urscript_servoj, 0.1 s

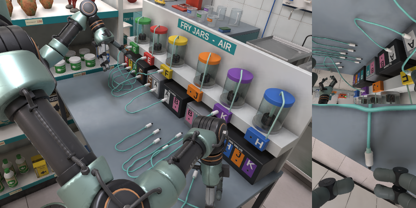R joints -4 56 97 37 -96 -16, 385 -580 908, -8 -34 -94, 93 32 -20, 23, tips 0 -21 129, 12 19 131, -12 20 131. L joints 32 -8 95 37 -113 -149, 558 37 1069, 9 -66 -75, 99 14 0, 126, tips 0 75 146, 12 -74 146, -12 -74 147. Torso joints 779. Base. Camera -28 -668 1516, 63 51 -59, 67 -74 7
servoj([-0.0782, 0.9838, 1.6890, 0.6381, -1.6742, -0.2804]) # right
rq_move(208) # right
set_thumb([0.000, -0.021, 0.129]) # right
set_index([0.012, 0.019, 0.131]) # right
set_middle([-0.012, 0.020, 0.131]) # right
servoj([0.5664, -0.1398, 1.6593, 0.6498, -1.9706, -2.5978]) # left
rq_move(0) # left
set_thumb([0.000, 0.075, 0.146]) # left
set_index([0.012, -0.074, 0.146]) # left
set_middle([-0.012, -0.074, 0.147]) # left
set_torso([0.779])
set_base([0.000, 0.000, 0.0000])

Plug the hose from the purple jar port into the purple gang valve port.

servoj([-0.1151, 1.0539, 1.6526, 0.8020, -1.5743, -0.2828]) # right
rq_move(209) # right
set_thumb([0.000, -0.021, 0.130]) # right
set_index([0.012, 0.020, 0.131]) # right
servoj([0.5661, -0.1408, 1.6604, 0.6486, -1.9712, -2.5977]) # left
set_thumb([0.000, 0.076, 0.146]) # left
set_index([0.012, -0.074, 0.147]) # left
set_base([0.000, 0.000, 0.0002])
